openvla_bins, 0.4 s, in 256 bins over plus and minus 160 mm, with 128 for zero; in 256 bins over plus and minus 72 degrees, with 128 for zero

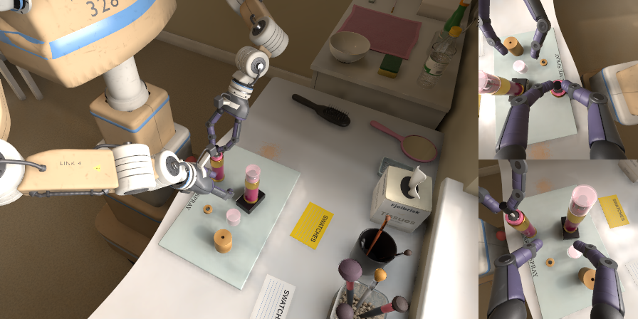R -48 59 839, 45 16 88, 66 60 -45, 50, tips 0 -34 146, 0 33 147. L -61 -39 896, -39 86 32, -79 -49 36, 10, tips 0 13 146, 0 -14 146. Base. Camera 839, 1 -61 -79

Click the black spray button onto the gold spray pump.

128 128 128 128 128 128 102 128 128 128 128 128 128 127 131 134 128 125 124 0 128 128 128 128 128 128 128 128 128
